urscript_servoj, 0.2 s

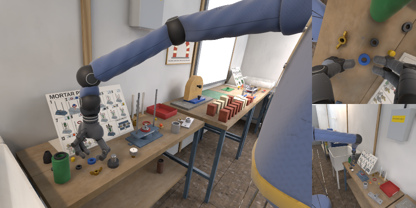R joints 83 10 -117 82 -61 -3 141, 757 57 26, 0 1 -100, 92 39 0, 43, tips 0 -33 159, 15 32 160, -15 32 161. Torso joints 806. Base. Camera 149 401 528, 59 -74 -33, -76 -65 9
servoj([1.4563, 0.1687, -2.0351, 1.4386, -1.0732, -0.0548, 2.4571])
rq_move(183)
set_thumb([0.000, -0.033, 0.159])
set_index([0.015, 0.032, 0.160])
set_middle([-0.015, 0.032, 0.161])
set_torso([0.806])
set_base([0.000, 0.000, 0.0000])

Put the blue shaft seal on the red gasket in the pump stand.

servoj([1.4488, 0.1677, -2.0368, 1.4329, -1.0686, -0.0597, 2.4530])
rq_move(189)
set_index([0.015, 0.030, 0.160])
set_middle([-0.015, 0.029, 0.160])
set_base([0.000, 0.000, -0.0006])
